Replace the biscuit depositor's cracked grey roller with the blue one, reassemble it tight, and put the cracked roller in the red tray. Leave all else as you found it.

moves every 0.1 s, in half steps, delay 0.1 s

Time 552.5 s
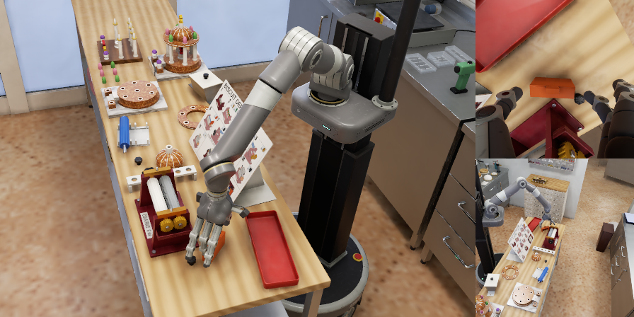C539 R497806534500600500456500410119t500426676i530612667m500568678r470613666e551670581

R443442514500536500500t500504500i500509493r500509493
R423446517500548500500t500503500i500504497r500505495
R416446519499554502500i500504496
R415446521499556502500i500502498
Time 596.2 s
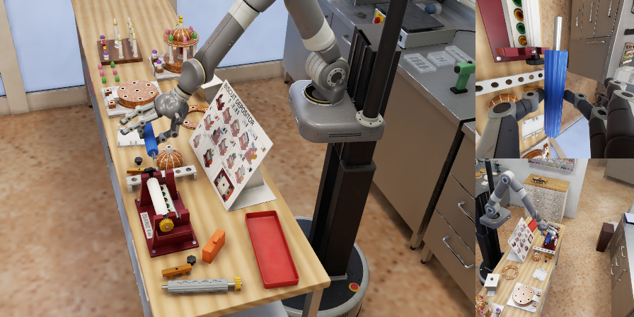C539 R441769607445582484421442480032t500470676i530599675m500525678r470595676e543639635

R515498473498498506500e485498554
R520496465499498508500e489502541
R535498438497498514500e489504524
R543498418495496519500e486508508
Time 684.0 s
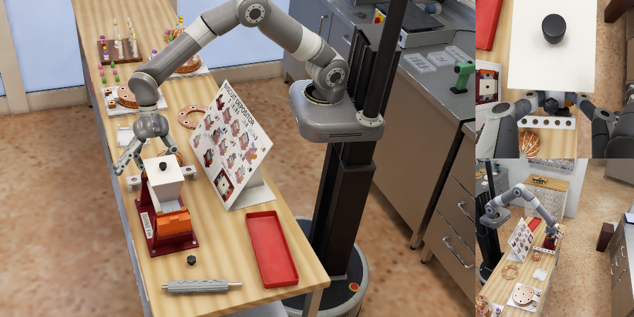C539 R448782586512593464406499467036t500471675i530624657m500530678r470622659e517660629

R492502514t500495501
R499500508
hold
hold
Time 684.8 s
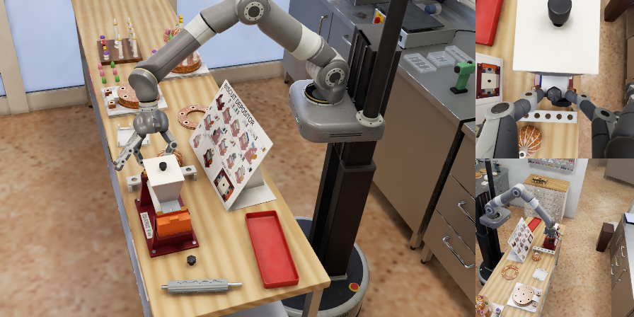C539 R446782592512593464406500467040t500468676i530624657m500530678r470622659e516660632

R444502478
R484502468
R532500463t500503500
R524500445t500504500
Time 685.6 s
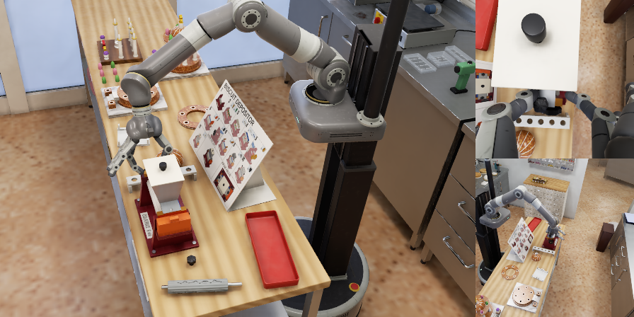C539 R442782583513593465406500466050t500457677i530624657m500530678r470623659e515664628

R572494541t500503499
R516500530t500499500
R468504528t500497500m500494499
R479502548503502499500m500492499
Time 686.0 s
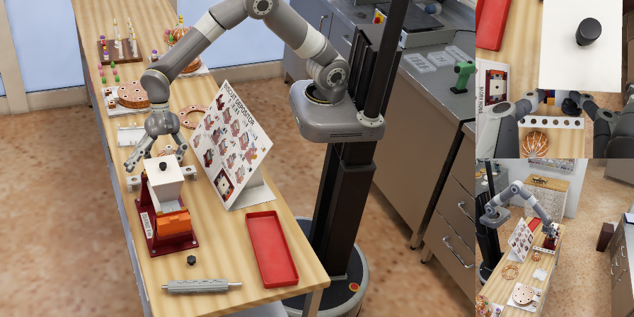C539 R455781588511593464406499467045t500470675i530624657m500538679r470623659e521655631

R510502557m500491498
R489500534m500485497
R447500499m500480496
R421502472m500486497
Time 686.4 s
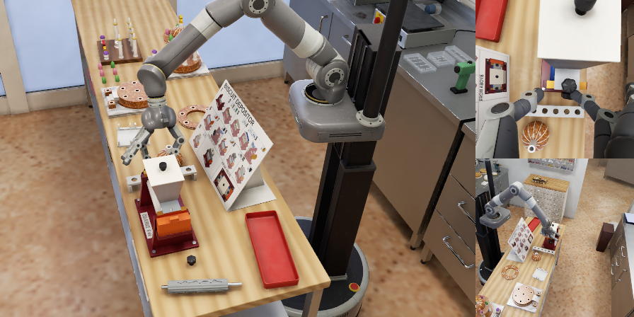C539 R451781597511593464405499468045t500467675i530624657m500536679r470623659e519656634

R430504460m500499500
R486500469500500500500m500505501
R530498467t500506500m500506502
R518500447t500508499m500504501
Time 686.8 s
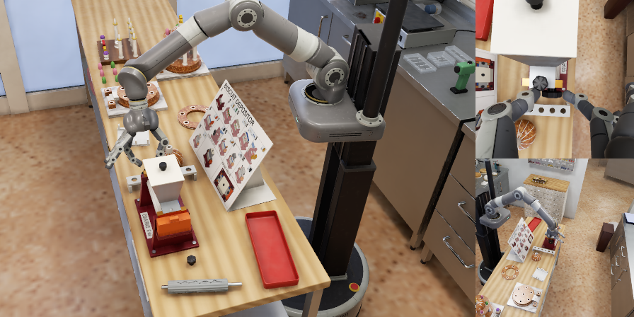C539 R438782593513593466406501467042t500460676i530624657m500525677r470623659e513665631

R497498430
R522500438t500509499
R556500451496500499500t500515499
R544500481497482501500t500518498
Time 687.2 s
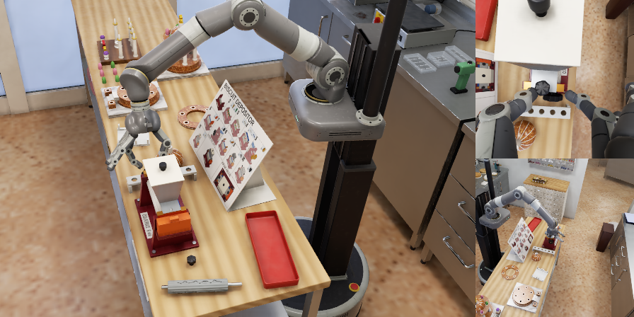C539 R440782591513593467406500466051t500456677i530624657m500530678r470623659e514664629

R506500534500462500500t500507499
R487500538499452497500t500499500
R490500515499452497500
R501500498500470500500t500496500
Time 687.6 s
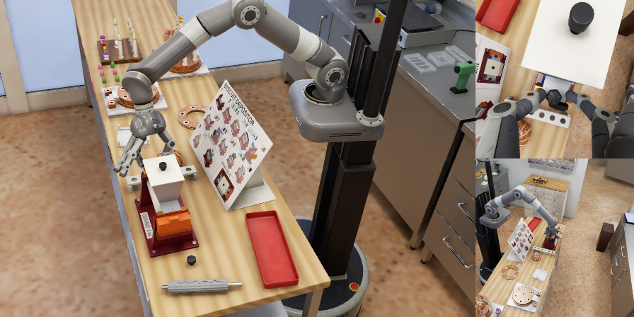C539 R446782590521593470418500442037t500471675i530624657m500531678r470623659e513665631

R503500499500490500500
hold
hold
hold
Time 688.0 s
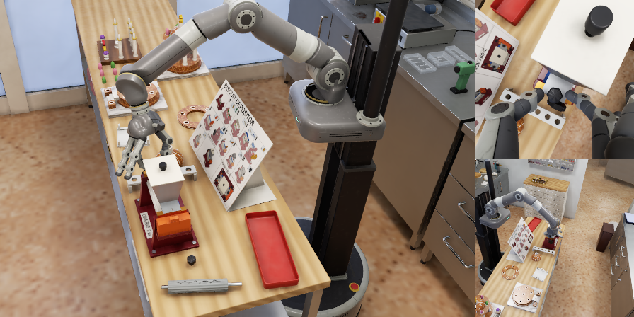C539 R446782590525593473427500432040t500467675i530624657m500531678r470623659e511667631

R501500498
R501500498
R501500496
hold
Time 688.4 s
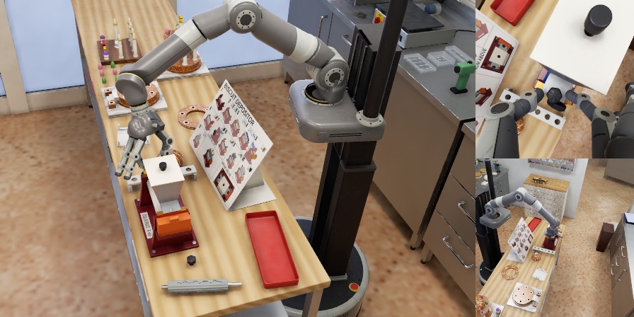C539 R446782590525593473427500432040t500467675i530624657m500531678r470623659e511667631

R503500499
hold
hold
Rt500504500m500495500r500502498
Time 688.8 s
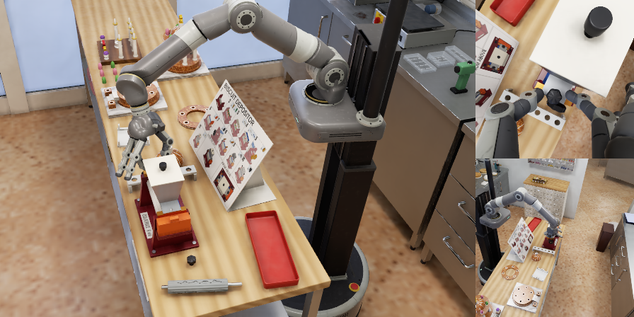C539 R447782589525593473427500432040t500467675i530624657m500531678r470623659e511667631

hold
R499498502t500504500m500495500
Rt500504500m500495500
Rt500504500m500495500
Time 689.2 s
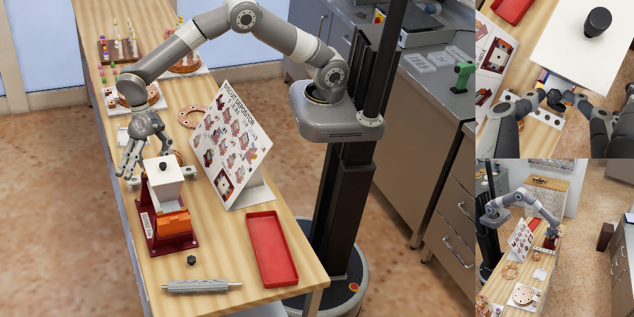C539 R447782589525593473427500432032t500471675i530624657m500526678r470622660e511667631

Rt500504500m500495500
Rt500499500m500495500
Rt500503499i500499501m500494498r500502498
Rt500510497i500497503m500484494r500499501
Rt500518494i500494505m500474489r500495504
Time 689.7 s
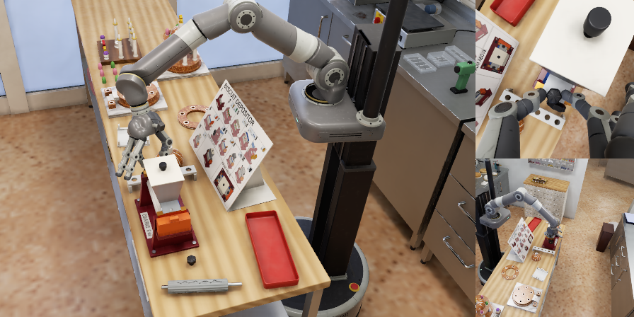C539 R447782589525593473427500432026t500473675i530624657m500521678r470621660e511667631

Rt500519493i500492506m500473487r500493506
R500500500t500519493i500492506m500472487r500492506
R500500500500508500500i500492506r500492506
R501500503500524500500i500492505m500472488r500493505
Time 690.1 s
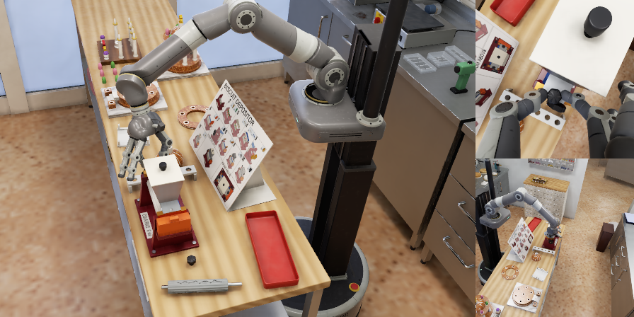C539 R447782589525593472426500432023t500474675i530615664m500520677r470614666e511667631

R501500503500534500500i500492505r500494504
R501500503500536500500i500492505r500497502
R501500503500538500500i500493504r500498501e522476493
R500500504502538501500i500493504r500498501
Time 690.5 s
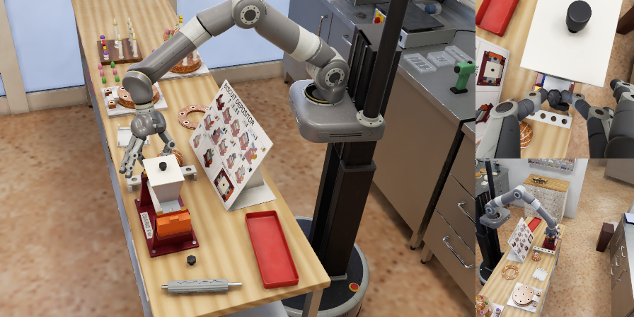C539 R447782589518593467412500452022t500475675i530606670m500521678r470607671e514663631

R500500504502538501500i500493504r500498501
R502500507500538500500t500517494i500494503r500497502
R502500507500538500500i500494503r500496502
R502500507500540500500
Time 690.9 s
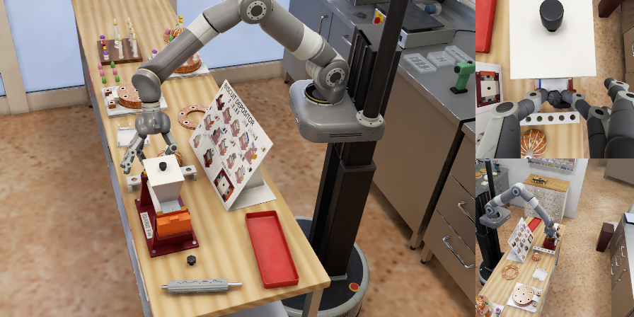C539 R447782589508593463402500479022t500476675i530598674m500521678r470604672e518658630

R502500507502534501500
R502500507502522501500m500471487r500498501
R501500509500516500500
R501500509501516498500r500497501
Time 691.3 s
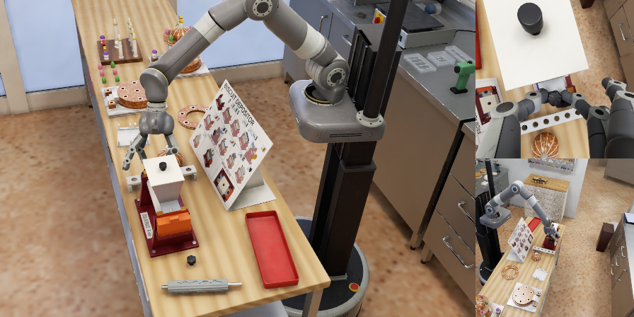C539 R447782589500593462400499499022t500476675i530595676m500521678r470601674e522655629

R501500509503514499500
R500500511502514501500
R502500511500520500500r500497501
R502500511501530498500
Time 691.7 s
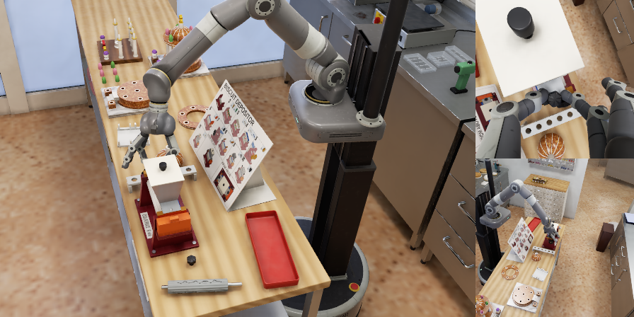C539 R447782588496593462400499510021t500477675i530595676m500521678r470598675e524654628

R504500512503528499500
R503500514502514501500
hold
hold
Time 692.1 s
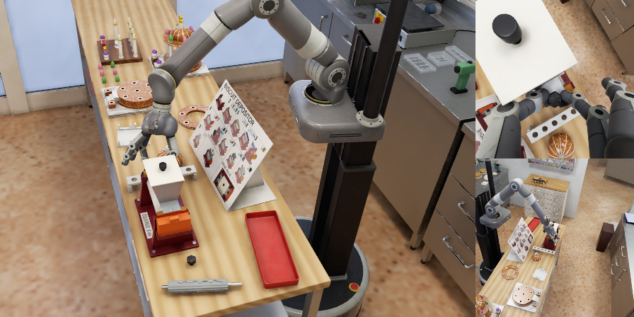C539 R447782588491593463403499524020t500478675i530595676m500521678r470596676e526652627

R501498503500500500500
hold
hold
hold
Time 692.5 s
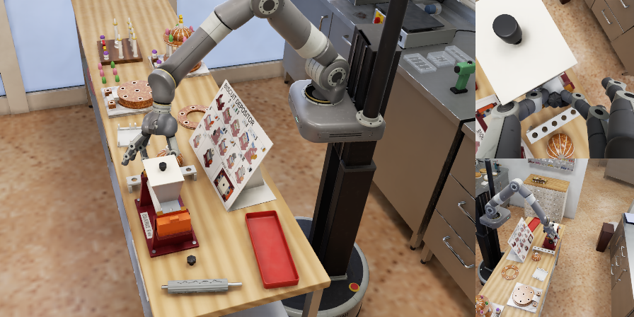C539 R447782588491592463403499523019t500478675i530595676m500520678r470596676e526652627

R502500501500500500500
Rt500514495m500471486r500499501
hold
hold
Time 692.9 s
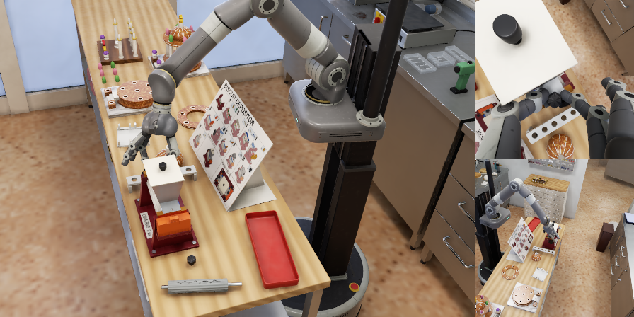C539 R447782588490592463403499523019t500478675i530595676m500520678r470595676e526652627

R500500500
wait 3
Rt500511496m500477490
R502500507t500504499m500491497
R503500514503502499500t500499500m500501500
R503500514t500498500m500502500
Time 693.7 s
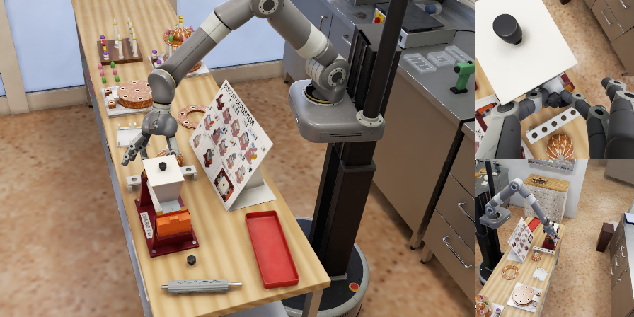C539 R447782588491592463403499523021t500477675i530595676m500521678r470595677e526652627

Rt500497500m500502500
R502500507500502500500t500497499m500502499
R500500504t500492500i500513493m500507499r500514493
Rt500491500i500520489m500508499r500520488
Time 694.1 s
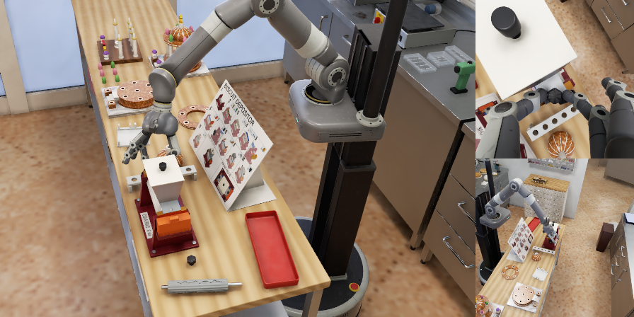C539 R447782590491593464403500524029t500473675i530595676m500525678r470595676e526652627

R501498498t500494501m500506500r500520487
Rt500498501i500514490m500502500r500516488
R501500498500496500500t500501501i500511491r500511491
R498502499500466500500i500509493r500507494
